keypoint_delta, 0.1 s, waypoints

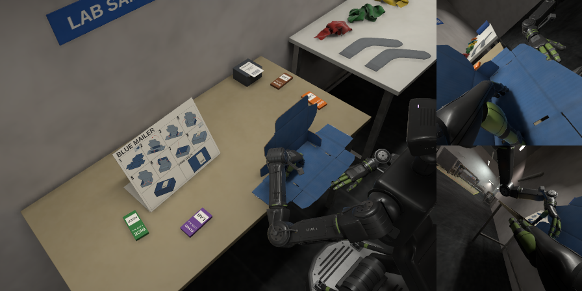R 462 1430 937, -51 83 -24, -75 -56 -36, 30, tips 55 104 74, 27 143 96, 5 153 102, -17 142 101, -39 123 85. L 239 1322 979, 2 100 3, -70 4 -71, 96, tips 15 13 123, 21 -106 124, 4 -106 125, -13 -107 121, -28 -105 102. Base. Camera 2186, -5 76 65, 100 7 0

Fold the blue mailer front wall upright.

R504459499496498497503502501t500500500i501500501m500500500r499503496l500500500 L499515501507498500496501492t502494502i500500500m497498501r500500500l500500500 B500500500
